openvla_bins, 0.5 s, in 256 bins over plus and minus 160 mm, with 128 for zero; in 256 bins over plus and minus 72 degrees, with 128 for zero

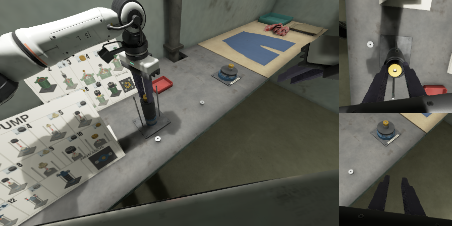R 386 -111 397, 14 6 99, 97 21 -15, 28. L -93 -66 485, 0 61 79, -78 -49 38, 36. Base. Camera 528, 0 -61 -79

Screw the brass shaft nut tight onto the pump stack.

128 128 128 128 128 128 56 129 128 128 128 65 46 71 128 128 128
